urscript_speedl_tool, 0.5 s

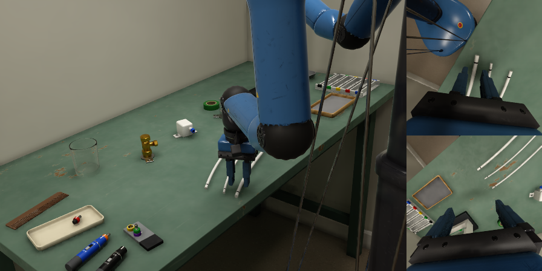R 236 421 1500, 0 100 0, -88 0 -47, 94. L 56 627 1054, 0 100 0, -96 0 29, 30. Base. Camera 1509, -3 42 91, 100 6 0

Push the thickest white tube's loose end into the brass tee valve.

speedl(in_tool([0.000, 0.000, 0.000, 0.00, 0.00, 0.00]), a=5) # right
rq_move(0) # right
speedl(in_tool([0.001, 0.000, 0.031, 0.00, 0.00, 0.01]), a=5) # left
rq_move(173) # left
set_base([0.000, 0.000, 0.000])
